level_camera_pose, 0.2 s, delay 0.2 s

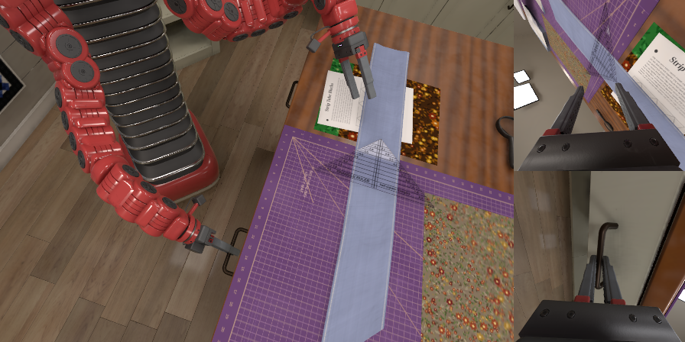R -9 799 130, 72 65 -22, 62 -76 -20, 11. L 302 539 474, 44 62 -65, -17 77 62, 60. Camera 848, 6 90 42, 100 -7 0
R498700282572565478562424480011 L576635368544562435483577562060

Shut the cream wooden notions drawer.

R502699281573564477561423480000 L576635369544562435483577562060
